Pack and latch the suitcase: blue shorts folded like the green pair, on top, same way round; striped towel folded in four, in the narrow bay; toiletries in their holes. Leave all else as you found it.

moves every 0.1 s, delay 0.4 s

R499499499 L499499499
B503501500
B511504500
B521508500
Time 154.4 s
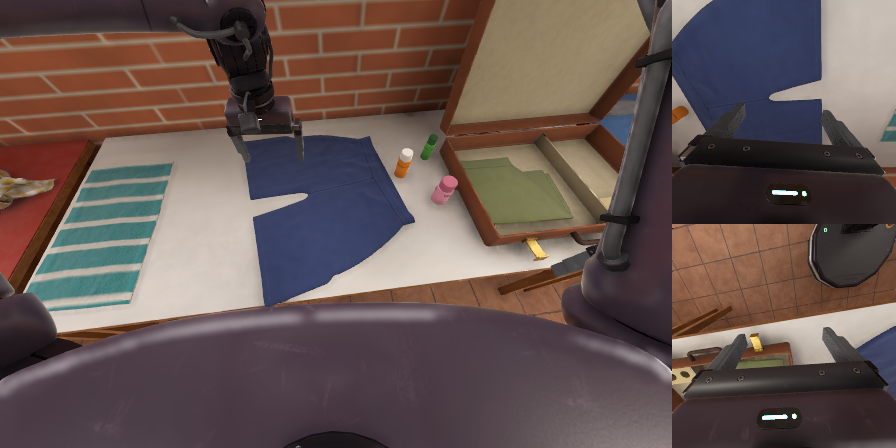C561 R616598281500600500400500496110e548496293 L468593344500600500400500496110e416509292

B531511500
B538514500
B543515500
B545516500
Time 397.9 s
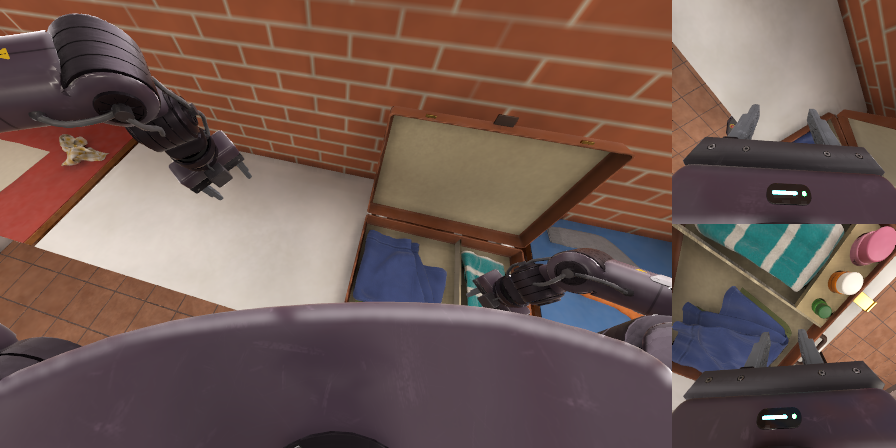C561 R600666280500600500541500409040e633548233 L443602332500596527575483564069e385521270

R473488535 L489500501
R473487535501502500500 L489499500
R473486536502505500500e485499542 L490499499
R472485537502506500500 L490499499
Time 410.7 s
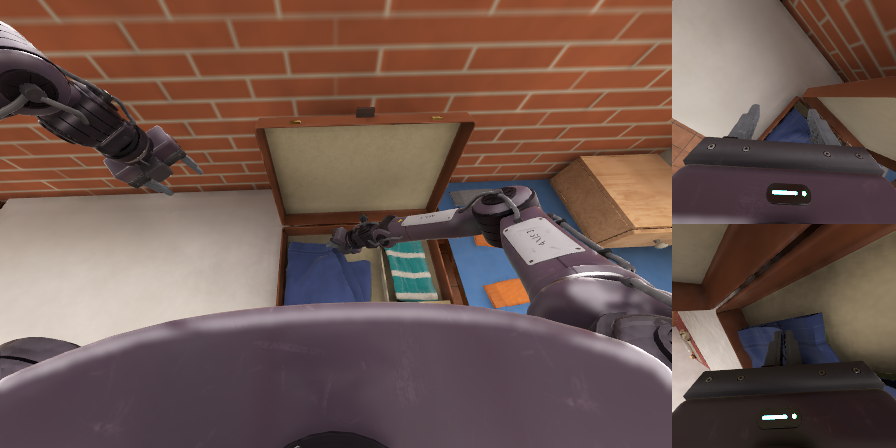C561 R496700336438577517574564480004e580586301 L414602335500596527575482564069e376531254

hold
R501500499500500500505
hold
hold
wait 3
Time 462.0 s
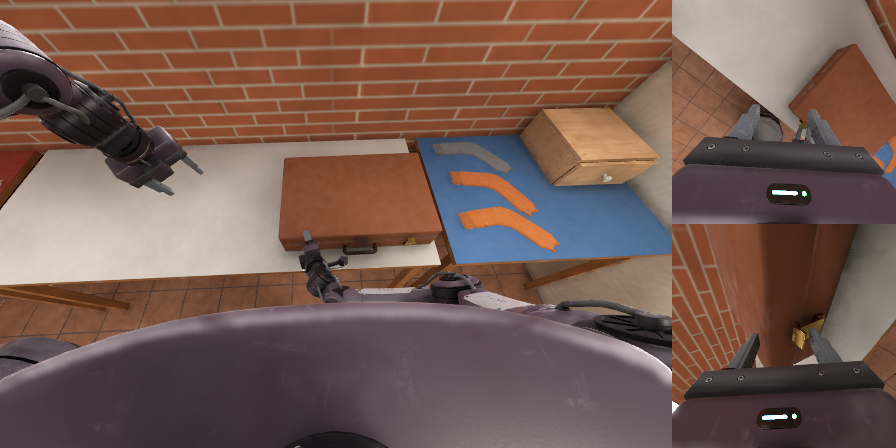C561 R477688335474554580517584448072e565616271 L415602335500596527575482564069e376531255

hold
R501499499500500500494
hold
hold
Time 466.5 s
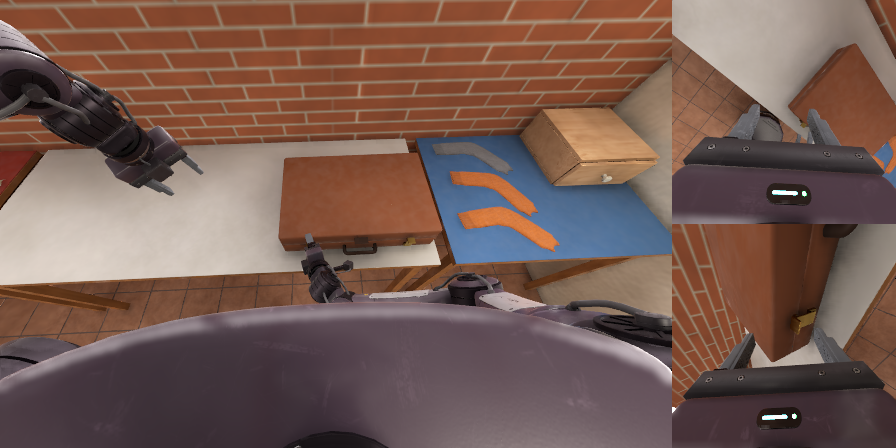C561 R483678324473560576520580444085e578615270 L415602335500596527575482564069e376531255

R529483481496498498500e531484500
R531484483496498499504
R530485485497497499500
R527487488497497499500
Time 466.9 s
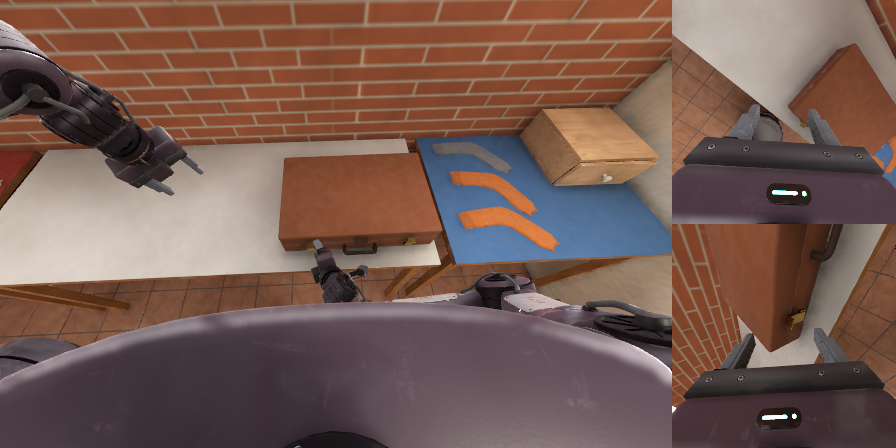C561 R491671316471564571524577440085e587612269 L415603335500596527575482564069e376531255

R522491492
R516494495499499499500
R508497496
hold
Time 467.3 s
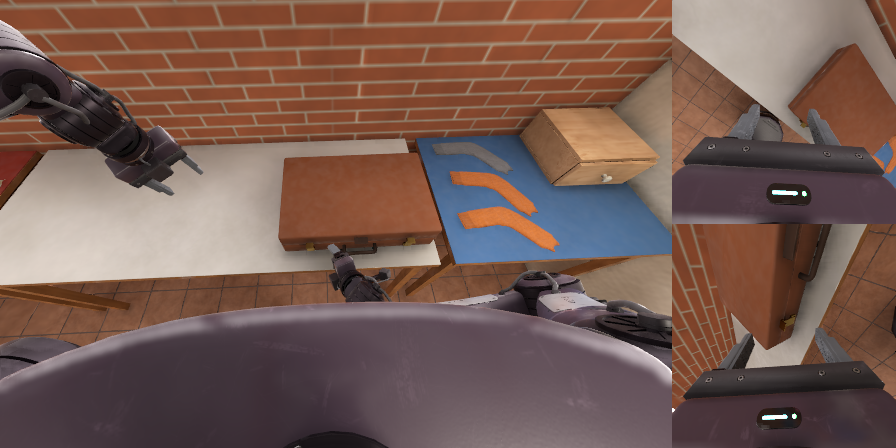C561 R504664309470569566528572437089e602604267 L414602335500596527575482564069e376531255

hold
hold
hold
hold
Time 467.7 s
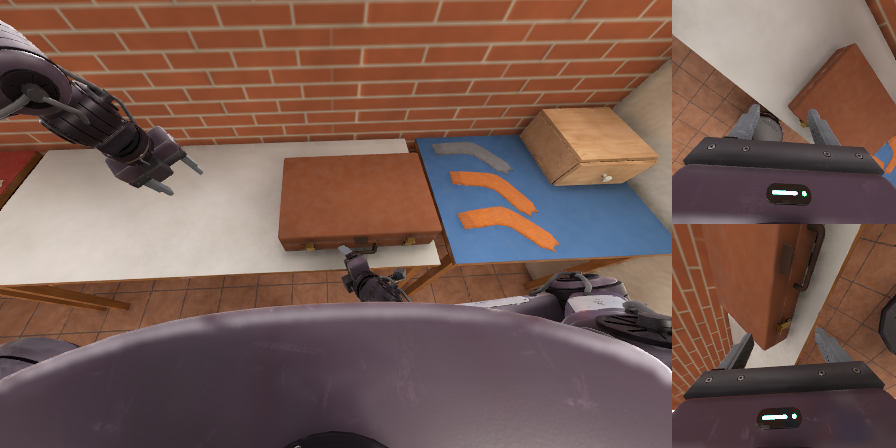C561 R510661306470571564530571436089e609598265 L414602335500596527575482564069e376531255

hold
hold
hold
R501499499
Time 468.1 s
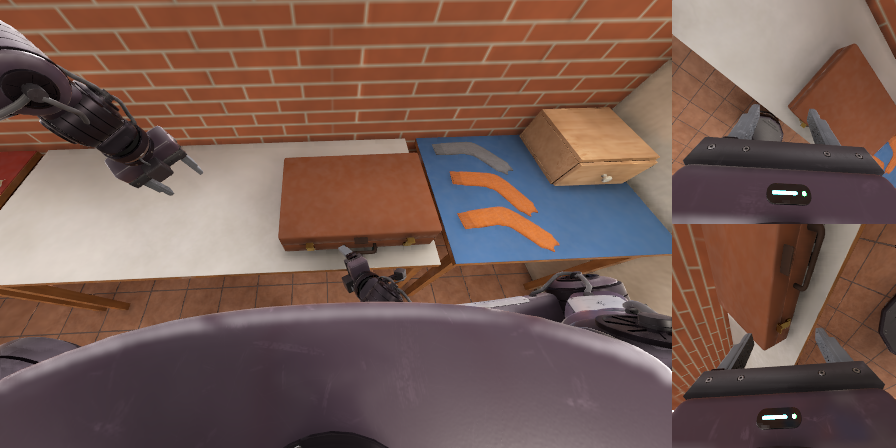C561 R510661306470571564530571436089e609599265 L414603335500596527575482564069e376531255

hold
hold
hold
hold
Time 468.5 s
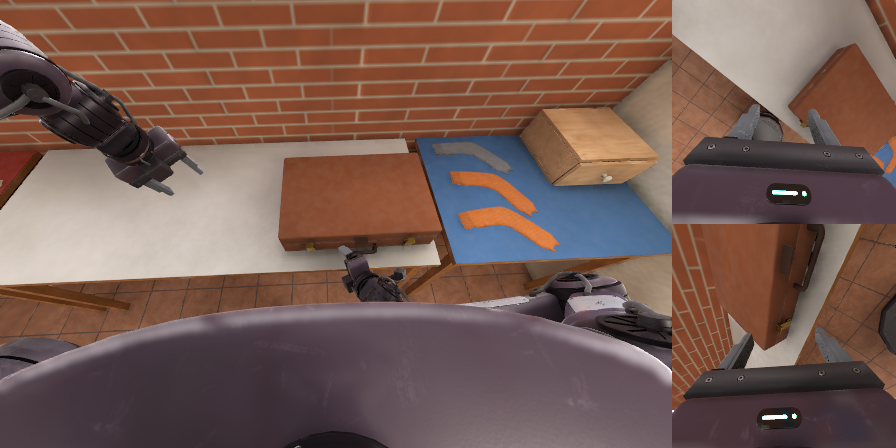C561 R510661306470571564530571436089e609599265 L414602335500596527575482564069e376531255

hold
hold
hold
hold
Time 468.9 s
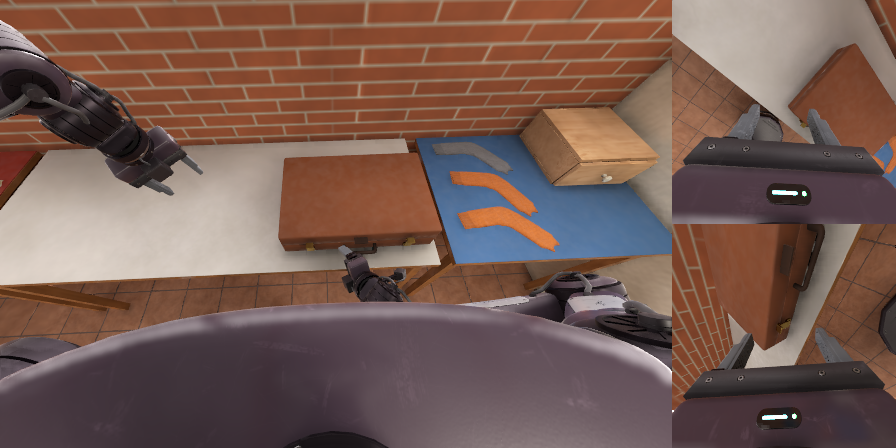C561 R511661306470571564530571436089e609598265 L414602335500596527575482564069e376531255

done
